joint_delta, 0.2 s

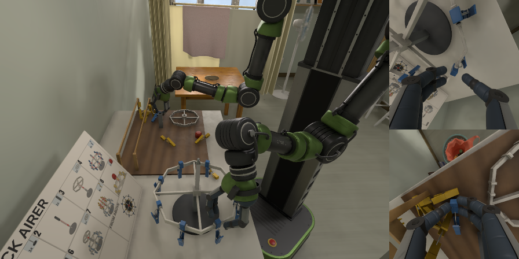R joints 50 -2 104 -9 -51 -167, 378 -602 38, 11 -17 -98, -49 85 -20, 10, tips 0 -13 145, 12 13 147, -12 14 146. L joints -18 23 93 -37 -111 -74, 627 106 145, 30 -13 -94, -10 98 -17, 28, tips 0 23 145, 12 -22 147, -12 -21 146. Torso joints 640. Base. Camera 899 302 662, -53 -61 -58, -77 64 3

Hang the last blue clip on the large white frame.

R501498519504483495490t500508497i500494498m500494498 L500501518495484487501t500499500i500500500m500500500 B500500500
